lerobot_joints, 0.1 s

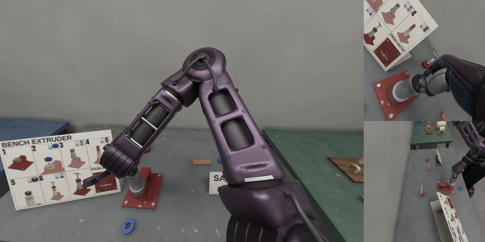R joints 123 23 -125 132 65 -72 124, 428 -46 217, 0 0 -100, 98 -18 0, 4, tips 13 28 104, 13 53 105, 5 37 56, -9 35 49, -19 34 45. Torso joints 638. Base. Camera 122 -52 615, 65 -47 -59, -58 -81 0
{"j1.pos": 123.4, "j2.pos": 22.9, "j3.pos": -124.9, "j4.pos": 132.2, "j5.pos": 64.6, "j6.pos": -72.0, "j7.pos": 123.6, "grip.pos": 6, "thumb_x.pos": 13.3, "thumb_y.pos": 27.6, "thumb_z.pos": 104.5, "index_x.pos": 13.1, "index_y.pos": 52.5, "index_z.pos": 105.4, "middle_x.pos": 5.4, "middle_y.pos": 36.8, "middle_z.pos": 55.7, "ring_x.pos": -8.7, "ring_y.pos": 34.9, "ring_z.pos": 49.1, "little_x.pos": -18.5, "little_y.pos": 34.1, "little_z.pos": 44.9, "t1.pos": 638.5, "forward.pos": 0.0, "left.pos": 0.0, "turn_left.pos": 0.0}

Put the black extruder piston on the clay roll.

{"j1.pos": 123.4, "j2.pos": 22.7, "j3.pos": -124.8, "j4.pos": 132.1, "j5.pos": 64.9, "j6.pos": -72.3, "j7.pos": 124.0, "grip.pos": 9, "thumb_x.pos": 13.3, "thumb_y.pos": 24.7, "thumb_z.pos": 104.5, "index_x.pos": 13.1, "index_y.pos": 56.1, "index_z.pos": 105.4, "middle_x.pos": 5.4, "middle_y.pos": 37.0, "middle_z.pos": 55.3, "ring_x.pos": -8.8, "ring_y.pos": 35.4, "ring_z.pos": 48.5, "little_x.pos": -18.3, "little_y.pos": 34.0, "little_z.pos": 45.1, "t1.pos": 638.5, "forward.pos": 0.1, "left.pos": 0.0, "turn_left.pos": 0.0}
